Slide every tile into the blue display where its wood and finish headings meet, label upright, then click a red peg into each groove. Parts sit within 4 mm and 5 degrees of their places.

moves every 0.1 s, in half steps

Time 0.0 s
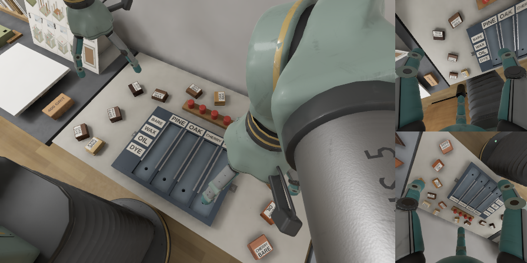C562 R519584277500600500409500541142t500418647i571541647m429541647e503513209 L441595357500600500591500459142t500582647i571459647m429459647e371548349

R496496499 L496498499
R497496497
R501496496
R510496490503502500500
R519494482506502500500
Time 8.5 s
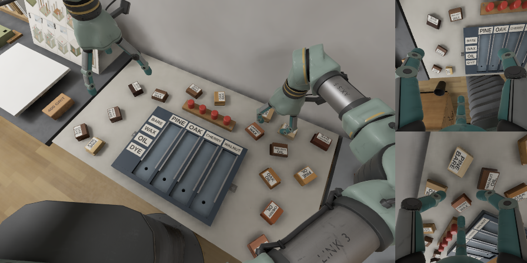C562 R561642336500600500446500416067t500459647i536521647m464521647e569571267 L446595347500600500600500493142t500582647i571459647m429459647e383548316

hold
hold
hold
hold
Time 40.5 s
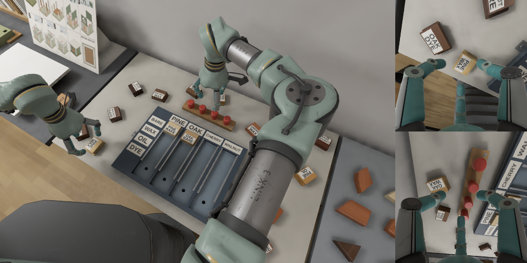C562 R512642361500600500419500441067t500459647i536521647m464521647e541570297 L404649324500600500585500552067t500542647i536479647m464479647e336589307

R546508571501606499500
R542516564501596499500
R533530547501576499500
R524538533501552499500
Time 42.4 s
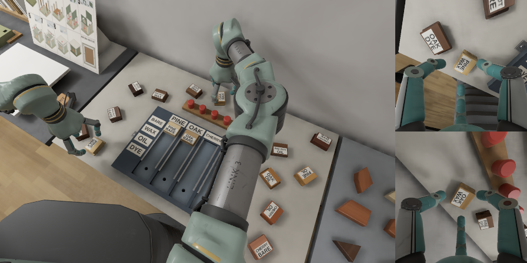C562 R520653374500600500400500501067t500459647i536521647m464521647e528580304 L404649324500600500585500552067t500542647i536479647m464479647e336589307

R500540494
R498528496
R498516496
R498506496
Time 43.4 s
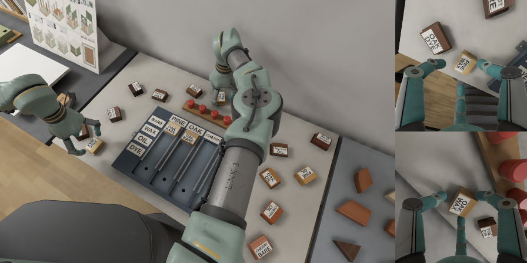C562 R520658374500600500400500501059t500463647i533519647m468519647e527585304 L404649324500600500585500552067t500542647i536479647m464479647e336589307

Rt500512500i493495500m511494500
R500496494t500512500i501501499m500501499
Rt500501499i493498498m507498498
Rt500502497i486494495m512495495
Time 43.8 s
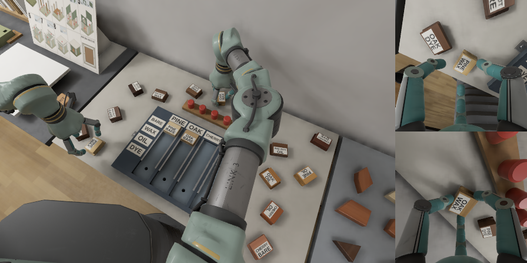C562 R520658374500600500400500501048t500476647i532517647m469517647e528584304 L404649324500600500585500552067t500542647i536479647m464479647e336589307

Rt500504496i480490493m518490493
R498492496t500507497i482492494m517492494
R498472493i483494495m517494495
R495448490500494500500m517495495
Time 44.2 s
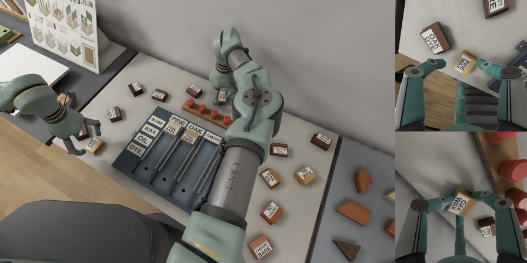C562 R520657374500600500400500501046t500474645i530515646m470514646e528584304 L404649324500600500585500552067t500542647i536479647m464479647e336589307

R488426478500468500500t500506498
R480418462499436499500m517495495
R470430444499410499500
R464450433499398499500
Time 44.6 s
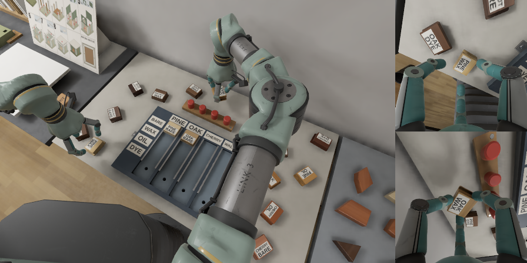C562 R517645369501600500404501470046t500474645i531515647m470514646e535574301 L404649324500600500585500552067t500542647i536479647m464479647e336589307

R457474424497392500500
R454488421497388500500
R451494418496386499500
R449498417496386499500
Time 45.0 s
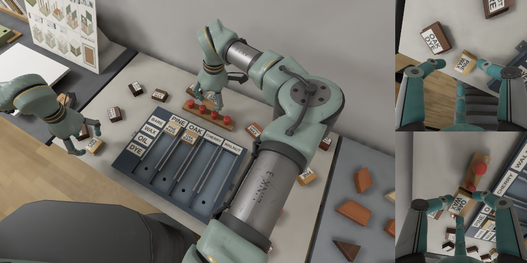C562 R509642356502600500444501417046t500474645i531515647m470514646e543569295 L404649324500600500585500552067t500542647i536479647m464479647e336589307

R449496417496386499500e514478488
R451498415496386502500e510474490
R452496417496384502500e508476491
R452498417496384502500
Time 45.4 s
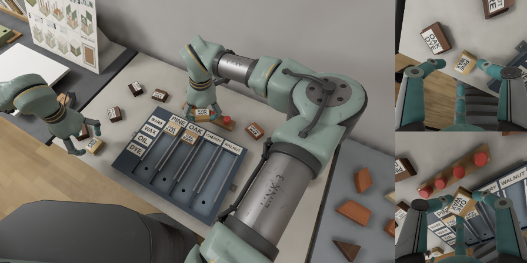C562 R501642343503600499502499400046t500474645i531515647m470514646e546564292 L404649324500600500585500552067t500542647i536479647m464479647e336589307

R451496418494384500500
R451498418494386500500
R449498417494386500500i483495495m518496495
R451496418494386500500
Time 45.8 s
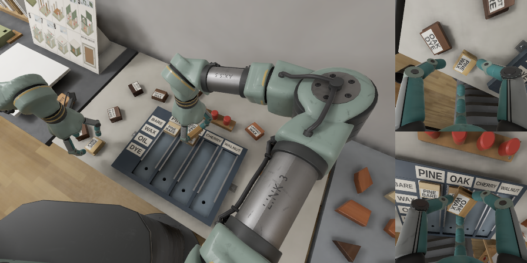C562 R492642327504600499573497432046t500474645i531515647m470514646e546561292 L404649324500600500585500552067t500542647i536479647m464479647e336589307

R451498415493386502500
R451496418493386502500
R452498417493386502500
R452498417493384502500
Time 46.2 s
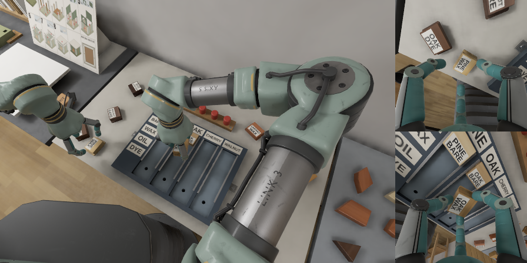C562 R483642313504600498600495495046t500475645i531515647m470515646e543558294 L404649324500600500585500552067t500542647i536479647m464479647e336589307

R451498418493384502500
R451498418493386502500t500505498
R451506418492386503500e443482529
R454516421490392502500i482495494
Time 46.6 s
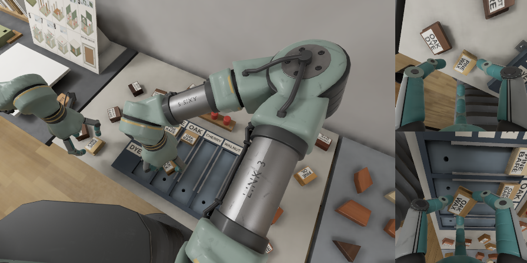C562 R474642298505600498579497561046t500475645i531515647m470515646e535554298 L404649324500600500585500552067t500542647i536479647m464479647e336589307

R463530435493418502500
R472538451496450502500
R485532472499478501500
R494520486
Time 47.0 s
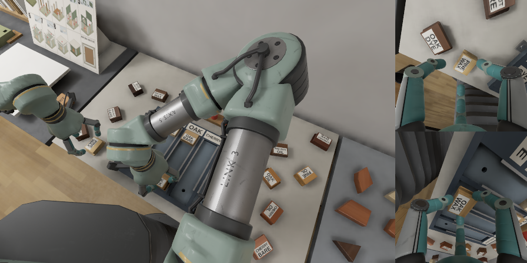C562 R469648289506600497550500587046t500475645i531515647m470515647e526557303 L404649324500600500585500552067t500542647i536479647m464479647e336589307

hold
hold
hold
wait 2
R501498499
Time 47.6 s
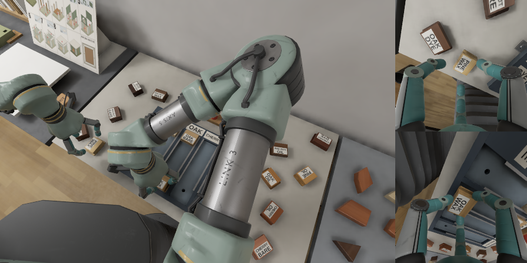C562 R469649289506600497549500587046t500475645i531515647m470515647e526557304 L404649324500600500585500552067t500542647i536479647m464479647e336589307

R503498500
hold
hold
hold
R500506500503500500500i482496494 L504506498500502500500
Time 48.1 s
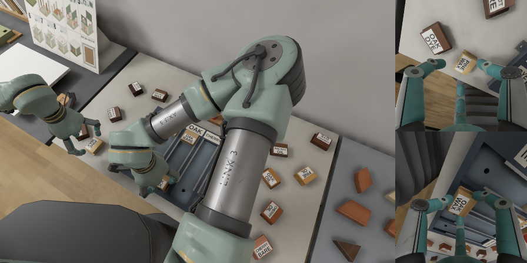C562 R469649289506600497549500587046t500475645i531515647m470515647e526557304 L404649324500600500585500552067t500542647i536479647m464479647e336589307

R500512503507500501500 L507518498501504501500
R500518503 L508528497
R500516500t500504499 L506530497
R497510500501500499500 L503530497
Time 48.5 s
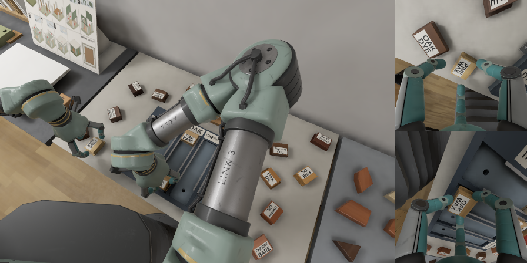C562 R469652290505600499549498587046t500475645i530515646m470515647e525560304 L405654324500600500586500551067t500542647i536479647m464479647e337591307

R496504502i482495494 L500528497
R493500502 L500520497
R494500500503500503500 L501512499
R496502502504500507500 L501504499
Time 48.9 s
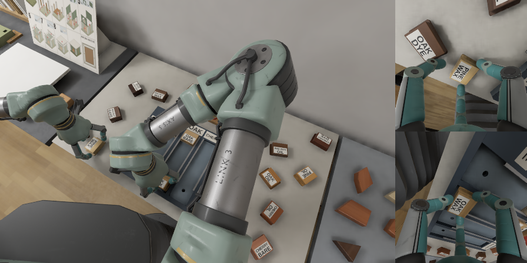C562 R468653290506600500550497587046t500475645i529515646m469515647e524560305 L405658324500600500586500551067t500542647i536479647m464479647e337594306

R497506500506500511500i483495495m519496494
R499506499506500511500m520496494
R499506499i485495496
hold
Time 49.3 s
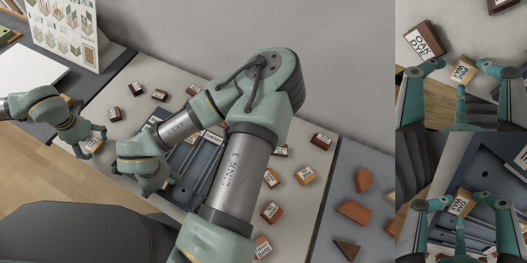C562 R469654290501600503550497587046t500475645i529515646m468515647e528562304 L406658324500600500586500551067t500542647i536479647m464479647e338594306

hold
Ri484495495
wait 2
Rt500502499i492497498m511498497 Lt500491500i493504500m507504500
R497498500t500501500i499500500m501500500 Lt500488500i489506500m511506500
Rt500498500i501501500m499501500 Lt500488500i489506500m511506500
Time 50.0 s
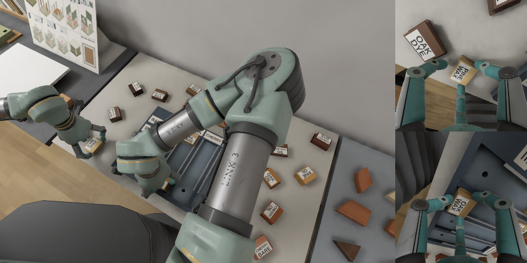C562 R468654290501600503550497587047t500475645i529515646m467515647e528562304 L405658324500600500586500551056t500536647i531482647m468481647e337594306

Rt500497500i503502500m498501500 Lt500501500i489506500m499500500
Rt500496500i504502500m498502500 Lt500496499i498501499m503504498
R500498500t500489501i507504500m495505500 Lt500492497i495503497m509508496
R504498504496508502500t500488501i505504500m494507500 Lt500487496i492505495m515511495
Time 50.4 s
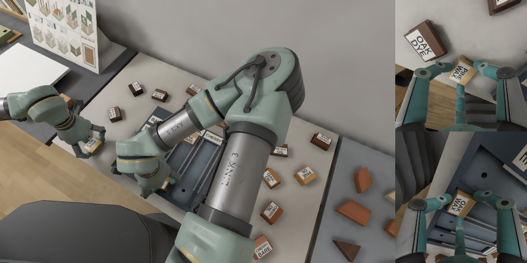C562 R468654291500600503550497587056t500469645i533518646m464516647e528562304 L405658324500600500586500551049t500535647i523487646m470481647e337594306

R512496508493516502500t500490501i503503500m495508500 Lt500486496i491506496m515511495
R518496519m498504499 Li493504497m514512495
R525498532m502500500 Lm513513495
R533498550500496500500t500499500m504498500
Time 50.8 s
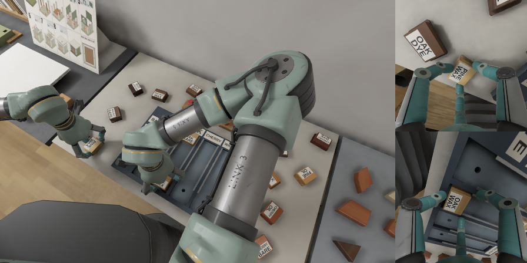C562 R470654293500600500556500583069t500460646i536520646m460523646e532562302 L405658324500600500586500551046t500533647i521488644m471480647e337594306

R542498564500488500500t500499500
R546498576500486500500
R549498579500490500500
R549498582
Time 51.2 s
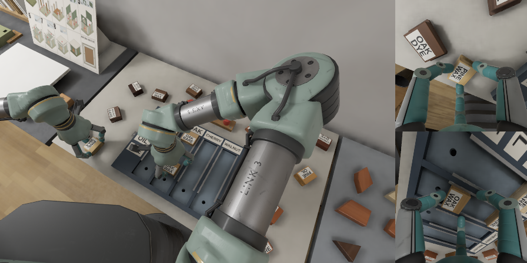C562 R478654307500600499550501587067t500459646i536520646m464521647e538560297 L405658324500600500586500551046t500533647i521488644m471480647e337594306

R546496579 Lm512514495
R542498569
R534498557
R522498537
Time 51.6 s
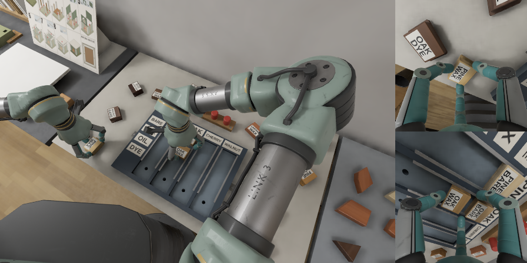C562 R486654320499600499549501587067t500458646i536520646m464521647e542559295 L405658324500600500586500551046t500533647i521488644m471480647e337594306

R512498519
R504498507
Li493503498m512515495
hold
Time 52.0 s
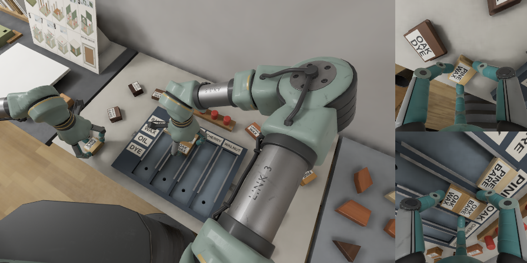C562 R487654323499600500550501587068t500457647i536520646m464521647e542560295 L405658324500600500586500551046t500533647i521488644m471481647e337594306

Rt500502500
hold
Rt500503500
hold
hold
Rt500504500 L501498499
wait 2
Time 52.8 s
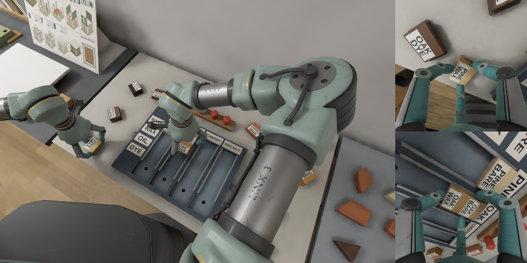C562 R487654322500600500549501587068t500458647i536520646m464521647e542560295 L405658324500600500586500551046t500534647i520487645m470481647e338594306

R508476494t500504499 L504472496
R524454489 L514446491500492500500
R557444474500510500500 L542426476499460499500
R593454456500518500500t500501500e587490422 L572428458497422497500e560504529
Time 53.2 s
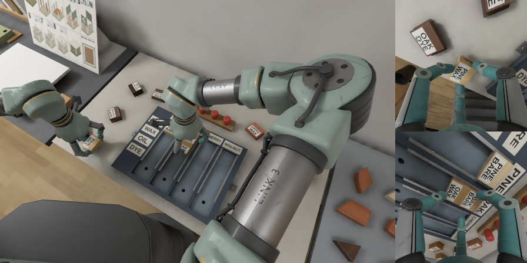C562 R491649321500600500550500586065t500461646i536520646m464521647e546556291 L408651323500600500582500557046t500534647i520487645m470481647e339591308

R623472442500528500500t500498500e611522396 L601450442496394496500e587534533
R638486438500530500500e615536380 L617474434496382496500e609556530
R642496436500532500500t500498500e605546371 L624492430494380497500e624566526
R639498436500532500500e592546364 L622498431493378499500i495503498m513515495e632568517
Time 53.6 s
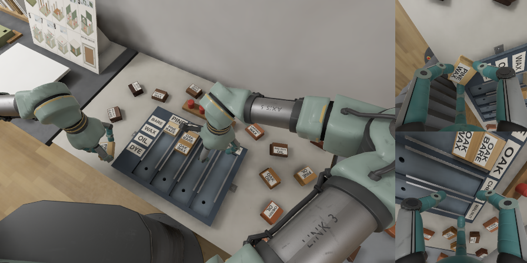C562 R514645311499600500565500576067t500459646i536520646m464521647e566560270 L427645312503600499529500596046t500534647i520487645m470481647e356598313

R635498438499532499500e578552362 L618500433493380499500
R632496438500532497500 L613502436493386499500e626550500
R631500439500532497500 L594512443494410497500e600530498
R625502442500530497500 L574520457496438499500e572512499
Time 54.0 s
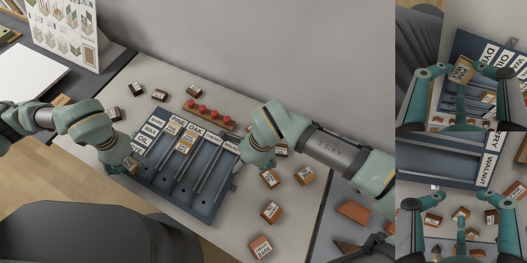C562 R535645302499600500577501564067t500459646i536520646m464521647e578568245 L445646302505600497469504595046t500534647i520487645m470481647e378607314

R605512450499524499500 L542520473499466499500e540504499
R578518464499516499500 L518512487e516498501
R543518477 Le501496501
R518512490
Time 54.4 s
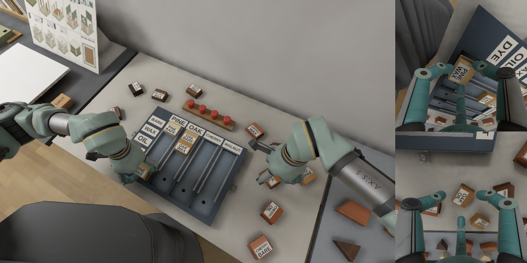C562 R554649293499600500585501553067t500459646i536520646m464521647e581574230 L453649297506600497449505586046t500534647i520487645m470481647e383608314

R503504497 L497498500
Li496504498m513515494
hold
hold
